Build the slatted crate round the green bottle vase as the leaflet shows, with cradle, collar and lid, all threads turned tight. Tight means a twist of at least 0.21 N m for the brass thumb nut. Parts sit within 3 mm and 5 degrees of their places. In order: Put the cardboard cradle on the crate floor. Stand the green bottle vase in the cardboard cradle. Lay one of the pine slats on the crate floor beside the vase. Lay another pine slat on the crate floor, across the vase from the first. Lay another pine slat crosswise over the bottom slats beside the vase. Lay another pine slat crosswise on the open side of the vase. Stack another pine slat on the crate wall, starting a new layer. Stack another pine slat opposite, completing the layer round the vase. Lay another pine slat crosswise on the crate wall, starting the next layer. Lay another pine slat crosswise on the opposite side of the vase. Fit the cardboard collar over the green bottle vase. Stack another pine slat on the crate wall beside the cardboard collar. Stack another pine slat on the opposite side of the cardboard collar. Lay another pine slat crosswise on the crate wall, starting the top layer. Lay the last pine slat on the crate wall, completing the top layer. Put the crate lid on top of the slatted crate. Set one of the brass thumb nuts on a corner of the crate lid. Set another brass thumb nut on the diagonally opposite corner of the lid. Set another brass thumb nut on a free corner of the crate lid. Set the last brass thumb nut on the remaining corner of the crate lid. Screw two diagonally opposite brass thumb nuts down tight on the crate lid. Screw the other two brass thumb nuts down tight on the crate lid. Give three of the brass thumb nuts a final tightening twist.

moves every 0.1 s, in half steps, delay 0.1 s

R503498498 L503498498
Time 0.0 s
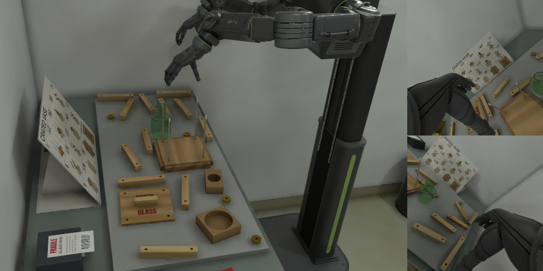C532 R497665691500600500404500473081t513490603i518589604m503590605r489590602l476588586e579645737 L494653576500600500596500527080t513510603i518411604m503410605r489410602l476412586e565592525

Lt500501500i500498500
Lt500507497i500492496m500495498r500498499
Lt500514493i500488493m500490494r500492496l500496497
Lt499517489i500483489m500483488r500486492l499491493
Lt499514489i500485489r500485490l498485486
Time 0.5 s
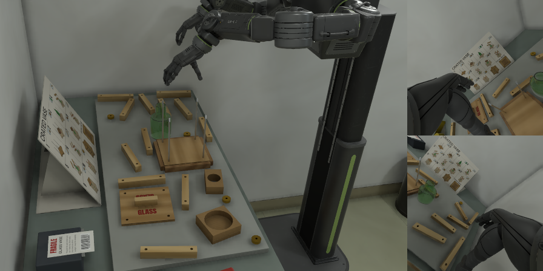C532 R497665691500600500404500473081t513490603i518589604m503590605r489590602l476588586e578645736 L494653576500600500596500527080t513523597i518402600m503400599r489402598l477410584e565591525

Li500489491m500491493l498487488
Lt501504496m500494496r500494495
Li500497496r500495496
Lr500497497l499497496
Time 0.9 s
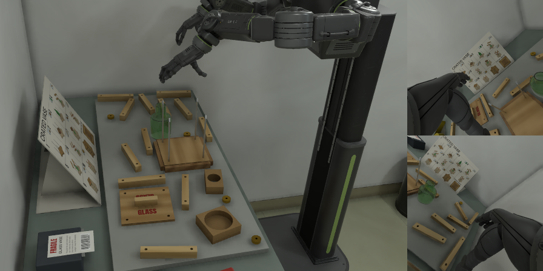C532 R497665691500600500404500473081t513490603i518589604m503590605r489590602l476588586e578645736 L494653576500600500596500527080t513531590i518391591m503390592r489391590l475398574e565591525

Lt500500499
Ri501500500r500491501l500498501 Lt499500500l499497496
Rm501500500r500464495l502480506
Ri502500500m502500500r502447473l505455497
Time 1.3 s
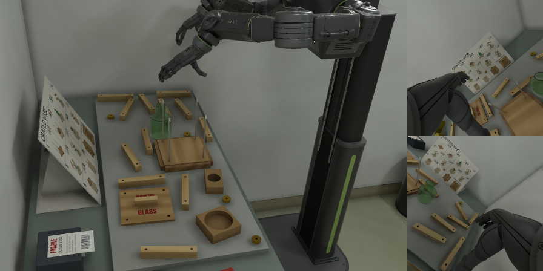C532 R497665691500600500404500473081t513490603i518589604m504590605r489576603l477582589e578645736 L494653576500600500596500527080t512531589i518390590m503389591r489389588l475397573e565591525

Rr502457456l506449473 Lt501500499
Rl503469461 Lt500500499
Rr501497482l501490471 Lt500500499
Rl500500487
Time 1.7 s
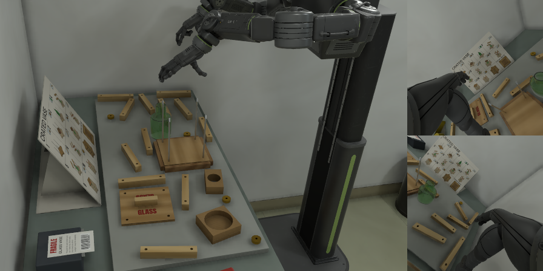C532 R497665691500600500404500473081t513489603i520589604m505590605r491533560l482533555e578645737 L494653576500600500596500527080t512531589i518390590m503389591r489389588l474397572e565591525

Rr500501496l501500495 Lt500500501i500500501m500501501r500501501l500500499
L510504493500504500500t500496504i500505504m500506504r500505504l502504504
L518510483501510502500t500496504
L532522466499520503500i500506504m500506504r500505504
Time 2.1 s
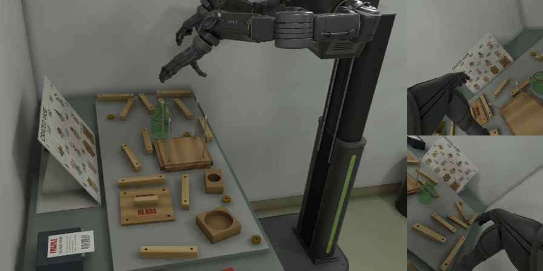C532 R497665691500600500404500473081t513489603i520589604m505590605r492534556l482533550e578645736 L495654575500600500597500526080t512528592i518394593m503394594r489393591l476401577e565592524

L547532448499532503500t500498502i500504503m500504503r500504503l500499499
L558540433499540503500t500498502m500502502
L566544426501546504500t500497502
L569548424501548504500t500498501m500501501e595520430
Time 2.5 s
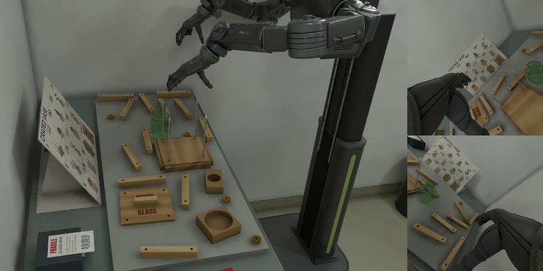C532 R497665691500600500404500473081t513489603i520589604m505590605r492534556l482533550e578645737 L502659566498600500600502507080t512525595i518398596m503397597r489397594l476401577e576595514

R503498501 L571550423501548504500t500491505i500505503m500504502e598516435
Re497498499 L571548423502548503500t500498501i500501500m500501500
L571548423502548503500t500493504i500504502m500502501
L571550423502548503500t500504498i500497499m500498499
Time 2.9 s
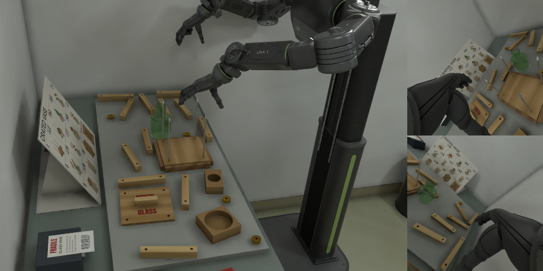C532 R497665691500600500404500473081t513489603i520589604m505590605r492534556l482533550e579645736 L512667554496600501598504481080t512520598i518400597m503399598r489397594l476401577e591598504

L569548421502548503500
L568548422502548503500e580514475
L568548422502548503500e575518478
L568550422502548503500e572532485
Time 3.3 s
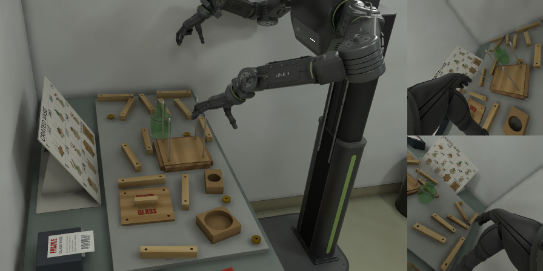C532 R497665691500600500404500473081t513489603i520589604m505590605r492534556l482533550e578645737 L523675542496600503590505456080t512524596i518398596m503398597r489397594l476401577e605600500

L567548420501548504500e565536489
L567548420502550506500e556540493
L568548422503550505500
L567546425503550505500
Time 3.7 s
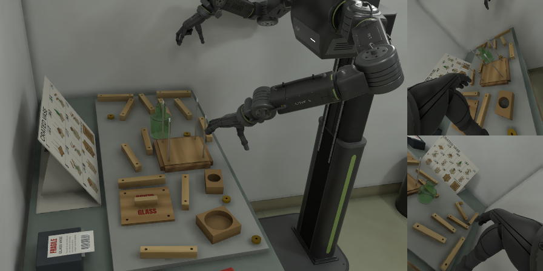C532 R497665690500600500404500473081t513489603i520589604m505590605r492534556l482533550e578645737 L533683530495600505575507435080t512524596i518398596m503398597r489397594l476401577e615605498

L564544427505548504500
L556538437503544505500
L547532448502536503500
L534522465501524502500
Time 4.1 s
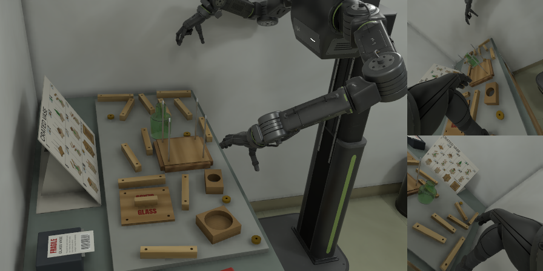C532 R497665690500600500404500473081t513489603i520589604m505590605r492534556l482533550e578645737 L542690520494599508557510419080t512524596i518398596m503398597r489397594l476401577e618609498

hold
L509504492500506500500
hold
L503500501
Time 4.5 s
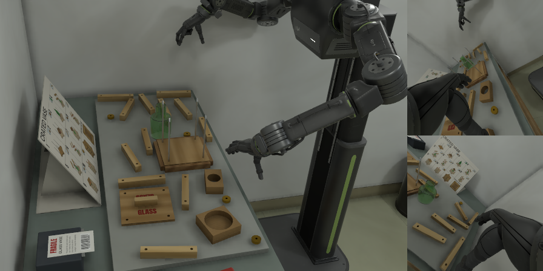C532 R497665690500600500404500473081t513489603i520589604m505590605r492534556l482533550e578645737 L545691517495599509553511416080t512524596i518398596m503398597r489397594l476401577e618610498

hold
hold
B504503499
B513512498
B525522497
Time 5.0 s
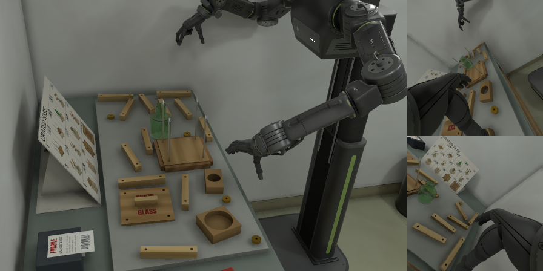C532 R496665690500600499404500473081t513489603i520589604m505590605r492534556l482533550e577645734 L544691516495599509552510415080t512524596i518398596m503398597r489397594l476401577e616610496

B535530496
B539534495
B537533495
B529526496
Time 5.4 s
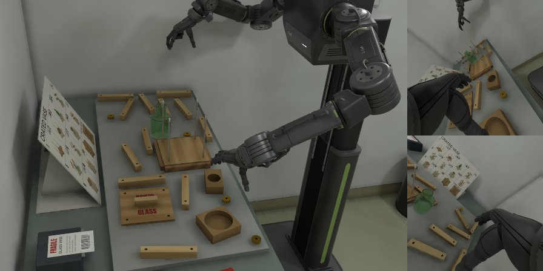C532 R484665672501600500403501474081t513489603i520589604m505590605r492534556l482533550e567645718 L530692498495599509551511415080t512524596i518398596m503398597r489397594l476401577e604610479

B517515498
hold
hold
R507500510
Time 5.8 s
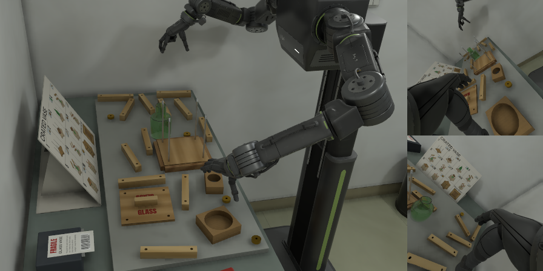C532 R483665669500600500403500475081t513489603i520589604m505590605r492534556l482533550e566645714 L528691495495599509551510414080t512524596i518398596m503398597r489397594l476401577e601610474

hold
hold
hold
hold
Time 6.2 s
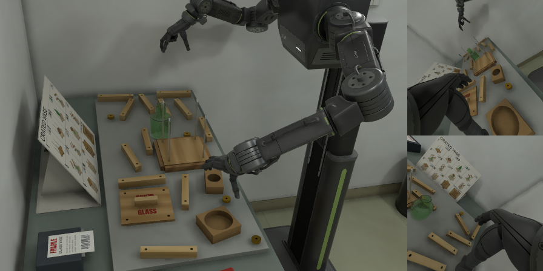C532 R482665669500600500403500475081t513489603i520589604m505590605r492534556l482533550e565645714 L527692495495599509551510415080t512524596i518398596m503398597r489397594l476401577e600610475

hold
hold
hold
hold
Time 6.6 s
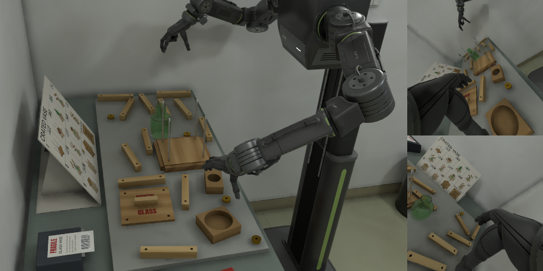C532 R483665669500600500403500475081t513489603i520589604m505590605r492534556l482533550e565645714 L527691495495599509551510415080t512524596i518398596m503398597r489397594l476401577e601610475

hold
hold
hold
R503498498
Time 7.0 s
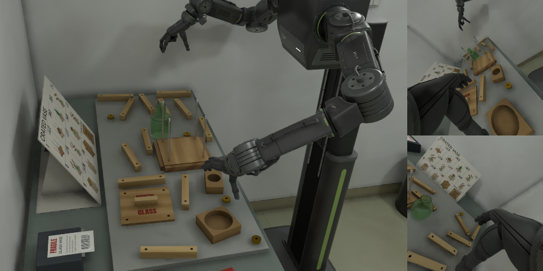C532 R482665669500600500403500475081t513489603i520589604m505590605r492534556l482533550e565645714 L527692495495599509551510415080t512524596i518398596m503398597r489397594l476401577e600610475

R500498486496498501500
R493500466493496500500
R489500445488494501500e468504488
R486496423486494500500e454504483
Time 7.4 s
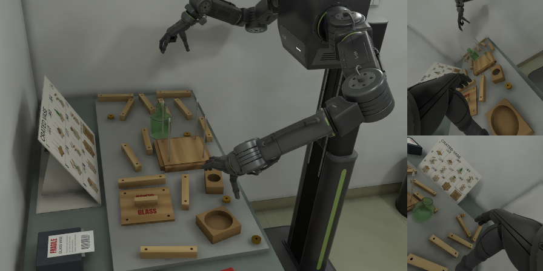C532 R482665665500600497404500473081t513489603i520589604m505590605r492534556l482533550e563646713 L527691495495599509551510415080t512524596i518398596m503398597r489397594l476401577e600610475

R484494402483492500500e444502478
R485490382480490499500e432500471
R487486368480486499500e422494468
R491482356480484499500e413488465
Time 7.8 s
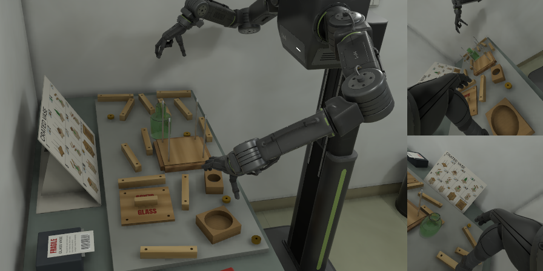C532 R479664648501599488405498469081t513489603i520589604m505590605r492534556l482533550e553646709 L527692495495599509551510415080t512524596i518398596m503398597r489397594l476401577e600610475

R496480350482484498500e406478462
R505480348483484497500e404466462
R513480356486484497500e402454460
R519482368491484497500e405440464
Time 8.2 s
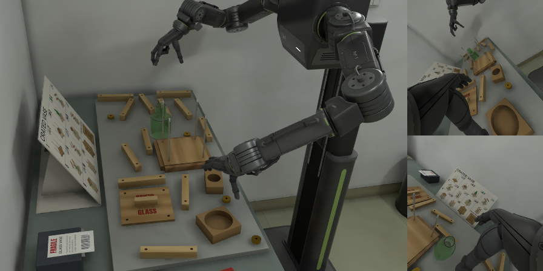C532 R479661624504598481408496461081t513489603i520589604m505590605r492534556l482533550e538641703 L527692495495599509551510415080t512524596i518398596m503398597r489397594l476401577e600610475

R521488386498488497500e407428464
R519494407502490496500e412414468
R515500429506496498500e422408471
R510506454512500499500e433402476
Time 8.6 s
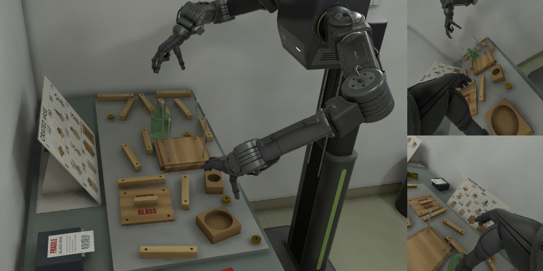C532 R481660607507598481411498455081t513489603i520589604m505590605r492534556l482533550e524630697 L527692495495599509551510415080t512524596i518398596m503398597r489397594l476401577e601610475

R502510479513504501500e445398480
R494512502516510501500e457396486
R485512520517514503500e467400487
R479510536517516503500e477406491
